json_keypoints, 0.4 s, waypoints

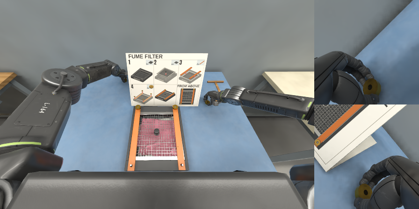R 518 -320 15, 0 0 -100, 97 24 0, 21, tips 13 23 104, 20 56 105, 4 57 105, -8 34 50, -18 33 45. L 726 243 15, 0 0 -100, -100 4 0, 21, tips 12 -22 104, 21 -56 105, 5 -55 105, -8 -34 50, -18 -33 45. Base. Head 0 55. Camera 127 -1 554, 57 0 -82, 0 -100 0
{"right": {"points": [518.5, -319.9, 134.7, 498.7, -325.1, 14.8, 538.2, -315.3, 14.7], "thumb": [13.3, 23.2, 103.7], "index": [20.2, 55.6, 104.8], "middle": [4.5, 57.4, 104.7], "ring": [-8.4, 34.0, 49.8], "little": [-17.9, 33.2, 44.8]}, "left": {"points": [726.0, 242.6, 135.3, 705.6, 243.8, 15.3, 746.1, 242.2, 15.3], "thumb": [12.4, -22.2, 104.2], "index": [20.8, -56.1, 105.3], "middle": [5.2, -54.7, 105.1], "ring": [-8.0, -34.0, 50.3], "little": [-17.6, -33.5, 45.2]}, "base": [0.0, 0.0, 0.000], "head": [0.001, 0.960]}

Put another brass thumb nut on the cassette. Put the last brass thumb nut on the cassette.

{"right": {"points": [517.6, -319.6, 141.9, 505.0, -323.0, 21.9, 530.1, -316.8, 21.9], "thumb": [14.2, 39.2, 98.8], "index": [19.0, 48.3, 102.5], "middle": [4.7, 48.4, 101.7], "ring": [-8.5, 35.0, 48.3], "little": [-17.7, 34.0, 43.7]}, "left": {"points": [725.2, 243.2, 141.2, 711.6, 244.2, 21.2, 738.5, 243.1, 21.2], "thumb": [13.4, -32.1, 102.1], "index": [19.6, -50.2, 104.1], "middle": [5.1, -49.7, 104.1], "ring": [-7.9, -35.0, 47.6], "little": [-17.7, -34.4, 43.3]}}
